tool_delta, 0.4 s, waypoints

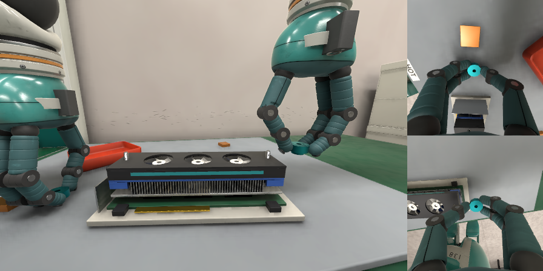R 130 50 195, 0 100 1, 100 0 2, 16, tips 0 -17 145, 12 16 146, -12 16 146. L -203 114 184, 0 100 1, -4 -1 100, 15, tips 0 17 145, 12 -15 146, -12 -15 146. Base. Camera 141, 0 20 98, 100 0 0

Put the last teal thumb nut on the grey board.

R503512515499500597485t500506498i500494498m500494498 L500500500500500500485t500492497i500507498m500506498
